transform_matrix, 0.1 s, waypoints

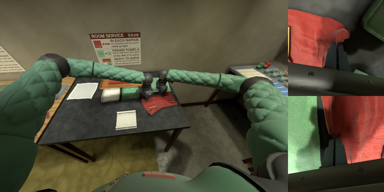R 742 -234 814, 0 1 -100, -96 -28 0, 2. L 697 -103 814, 0 0 -100, 96 28 0, 2. Base. Head -7 46. Camera 144 -13 1435, 68 -8 -72, -12 -99 0
right matrix: 0.282 -0.960 0.003 0.742 -0.959 -0.282 0.005 -0.234 -0.004 -0.005 -1.000 0.814; gripper: 0.002
left matrix: -0.283 0.959 0.002 0.697 0.959 0.283 -0.005 -0.103 -0.005 0.001 -1.000 0.814; gripper: 0.002
base: 0.000 0.000 0.000
head: -0.122 0.800

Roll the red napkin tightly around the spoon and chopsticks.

right matrix: 0.279 -0.960 -0.001 0.741 -0.960 -0.279 0.002 -0.235 -0.002 0.000 -1.000 0.814; gripper: 0.004
left matrix: -0.283 0.959 -0.002 0.695 0.959 0.283 -0.005 -0.103 -0.004 -0.003 -1.000 0.814; gripper: 0.004
base: 0.000 -0.001 0.000
head: -0.123 0.800
